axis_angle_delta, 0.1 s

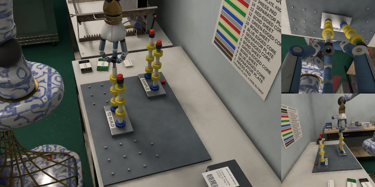R 433 -40 307, 0 0 -100, -28 -96 0, 20, tips 0 -17 146, 16 10 146, -16 9 146. Base. Camera 313 -898 913, 19 72 -67, 97 -22 4

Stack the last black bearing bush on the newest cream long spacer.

position: 0.0 0.0 -0.5; gripper: 0.5; thumb: 0.0 0.7 -0.3; index: -0.9 -0.6 -0.4; middle: 0.7 -0.5 -0.4
